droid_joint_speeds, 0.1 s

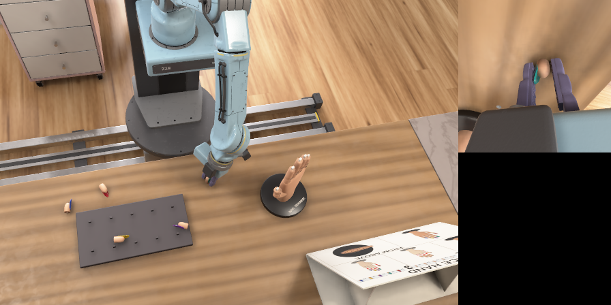R joints -13 49 -12 97 -18 33 66, 630 8 18, 14 -22 -96, -87 -50 -1, 20. Torso joints 499. Base. Camera 1141 -174 1129, -46 20 -87, 23 97 10

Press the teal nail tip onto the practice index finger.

[0.00, 0.00, 0.00, 0.00, 0.00, 0.00, 0.00, 1.00, 0.000, 0.000, 0.000, 0.00]
